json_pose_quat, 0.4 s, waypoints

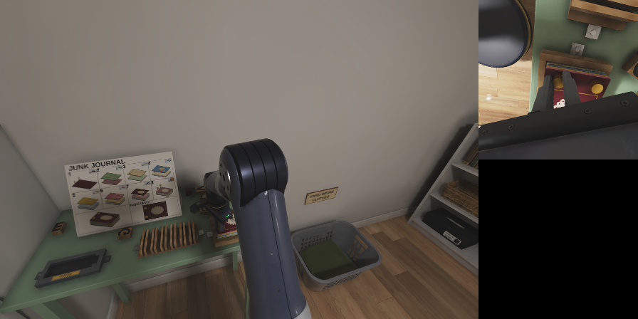R 515 -4 76, 0 1 -100, 94 35 0, 17. Base. Camera 23 119 696, 78 -33 -53, -39 -92 0
{"arm": {"position": [0.515, -0.004, 0.076], "rotation": [0.001, -0.569, -0.822, -0.004], "gripper": 0.017}, "base": [0.000, 0.000, 0.000]}

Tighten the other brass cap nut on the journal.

{"arm": {"position": [0.516, -0.007, 0.076], "rotation": [-0.001, -0.885, -0.465, -0.003], "gripper": 0.000}, "base": [0.000, -0.001, 0.000]}
